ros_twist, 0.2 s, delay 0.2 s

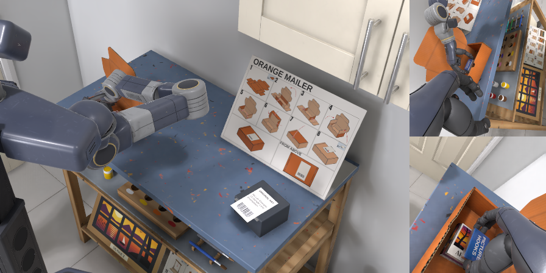R 503 -33 830, 5 -5 -100, 64 77 0, 55, tips 15 11 125, 24 81 125, 6 82 125, -10 43 56, -22 42 51. L 349 211 917, 24 0 -97, -30 95 -8, 40, tips 15 -20 124, 23 -74 125, 6 -75 125, -10 -40 66, -21 -39 60. Base. Camera -778 -728 2039, 71 19 -68, 26 -96 0

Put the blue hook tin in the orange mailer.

right_twist: {linear: {x: -0.001, y: 0.003, z: -0.002}, angular: {x: 0.00, y: 0.00, z: 0.00}}
right_gripper: {position: 0.040}
right_thumb: {thumb_x: 0.001, thumb_y: -0.006, thumb_z: 0.003}
right_index: {index_x: 0.000, index_y: 0.000, index_z: 0.000}
right_middle: {middle_x: -0.003, middle_y: 0.007, middle_z: 0.006}
right_ring: {ring_x: 0.000, ring_y: 0.000, ring_z: 0.000}
right_little: {little_x: 0.000, little_y: 0.000, little_z: 0.000}
left_twist: {linear: {x: 0.004, y: 0.002, z: -0.001}, angular: {x: -0.01, y: 0.03, z: 0.00}}
left_gripper: {position: 0.040}
left_thumb: {thumb_x: 0.000, thumb_y: 0.000, thumb_z: 0.000}
left_index: {index_x: -0.003, index_y: -0.006, index_z: -0.003}
left_middle: {middle_x: 0.000, middle_y: 0.000, middle_z: 0.000}
left_ring: {ring_x: 0.000, ring_y: 0.000, ring_z: 0.000}
left_little: {little_x: 0.000, little_y: 0.000, little_z: 0.000}
cmd_vel: {linear: {x: 0.000, y: 0.000}, angular: {z: 0.00}}
